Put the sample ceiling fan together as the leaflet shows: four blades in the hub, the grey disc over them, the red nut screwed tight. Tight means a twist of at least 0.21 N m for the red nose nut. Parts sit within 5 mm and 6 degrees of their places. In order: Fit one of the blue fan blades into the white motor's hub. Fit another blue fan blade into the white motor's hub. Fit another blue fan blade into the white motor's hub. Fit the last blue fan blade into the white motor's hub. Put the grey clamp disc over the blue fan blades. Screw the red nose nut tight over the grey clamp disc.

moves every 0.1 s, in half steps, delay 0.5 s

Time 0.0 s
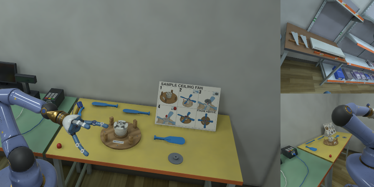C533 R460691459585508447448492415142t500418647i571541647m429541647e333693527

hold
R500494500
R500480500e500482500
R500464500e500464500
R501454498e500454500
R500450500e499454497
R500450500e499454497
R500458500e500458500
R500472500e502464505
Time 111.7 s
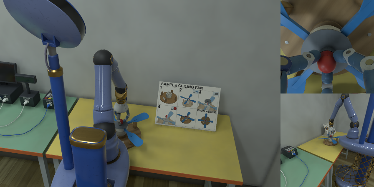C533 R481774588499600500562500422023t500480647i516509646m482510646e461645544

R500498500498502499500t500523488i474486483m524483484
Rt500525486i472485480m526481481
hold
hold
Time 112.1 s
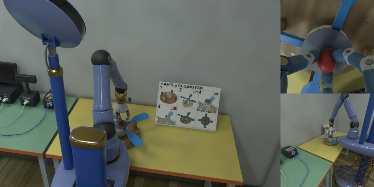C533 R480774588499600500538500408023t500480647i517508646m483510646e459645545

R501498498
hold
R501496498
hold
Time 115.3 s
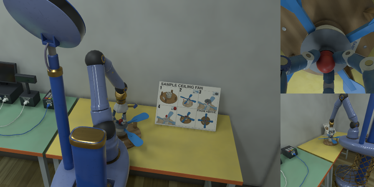C533 R481774587500600500457500410022t500479646i514510645m484512646e452647546

R500496500t500501500i500499500m501501500
Rt500499500i501500500m500502500e488502497
R501496498t500499500i501501500m499501500
R501492498t500498499i501501499e486500497
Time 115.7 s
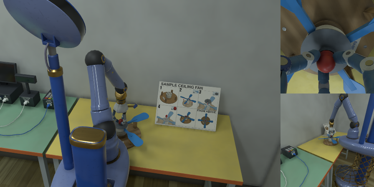C533 R480774588500600500458500409023t500479646i514510645m480505646e452647546

R501488498t500498499i501502499m498501499e487498495
R500480500t500492499i508505500m494506500e486496488
R500470500t500487500i514507501m489510500e484494481
R501460503503500499500t500488500i514506501m490510501e484488470
R502452505507500499500t500493500e489484459
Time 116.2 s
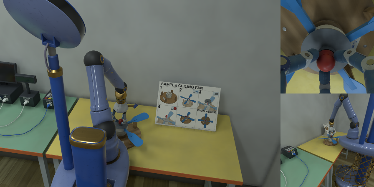C533 R481773587499600500457500410028t500476647i517511646m478507646e450647545

R505444515519500495500e494478441
R509434532538500492500e502470421
R512432550545496490500m500501500e504476428
R514434571541488489500e501488455
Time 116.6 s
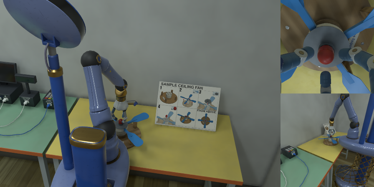C533 R481766588500600501457501410052t500465646i528517646m470515646e447646541

R513438590529474486500e502498490
R510444597514458482500e502506522
R503450571504452480500e506504518
R497456518499454480500e519490480
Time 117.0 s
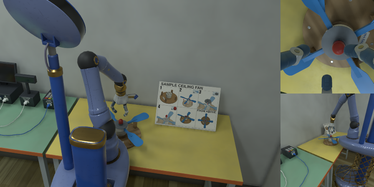C533 R483751597505596528460527413059t500462646i532518646m467518647e447640526

R495466476498464484500e529482451
R500484459498476490500
R503498467498486495500
hold
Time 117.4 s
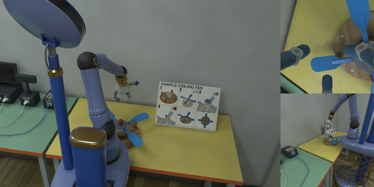C533 R484741613506592538486538409059t500462646i532518646m468519647e447641528

hold
hold
hold
hold
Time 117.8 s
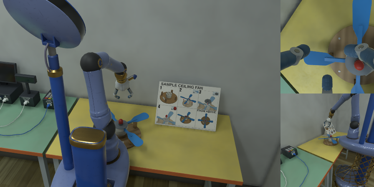C533 R484736607506592538509537408059t500462646i532518646m468519647e453638518

R500500500
hold
hold
hold
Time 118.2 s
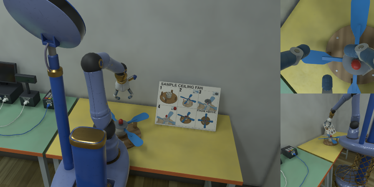C533 R484736607507592538509537407059t500462646i532518646m468519647e453638518

hold
hold
hold
hold
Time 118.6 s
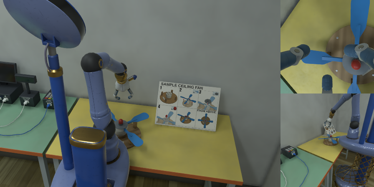C533 R484736607507592537509537407059t500462646i532518646m468519647e453638518

hold
hold
hold
hold
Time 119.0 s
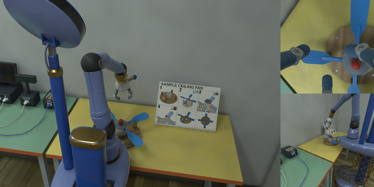C533 R484736607507592537509537407059t500462646i532518646m468519647e453638518

done
